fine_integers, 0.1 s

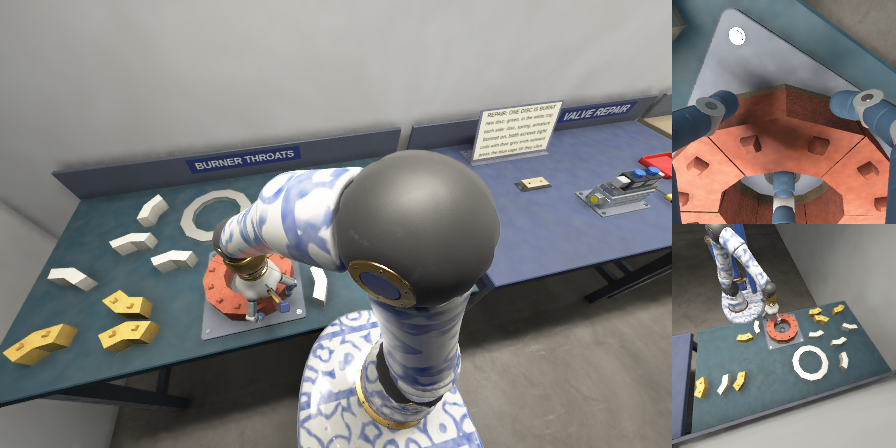R 287 239 65, 2 0 -100, -3 100 0, 74, tips 0 -45 147, 39 23 147, -40 23 146. Base. Camera 14 134 653, 61 -14 -78, -22 -98 0
28740,23886,6549,-421,31194,68,7431,0,-4461,14680,3867,2258,14666,-3989,2304,14650,0,0,0

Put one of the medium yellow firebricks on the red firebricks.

28740,23899,9927,-427,31197,67,6504,0,-3992,14679,3470,1966,14666,-3600,2109,14649,-1,12,4
